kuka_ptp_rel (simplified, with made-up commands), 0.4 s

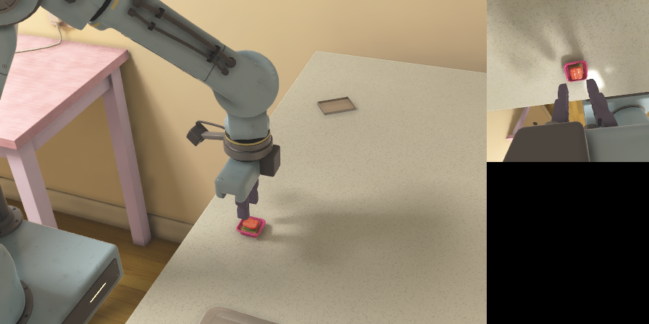R joints -18 21 18 113 -23 55 25, 430 238 53, 0 0 -100, 3 -100 0, 26. Torso joints 473. Base. Camera 719 -413 634, -34 74 -59, 92 38 -5

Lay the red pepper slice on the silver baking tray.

PTP_REL {A1 0.32, A2 0.81, A3 -0.19, A4 0.75, A5 0.08, A6 -1.77, A7 -0.10}
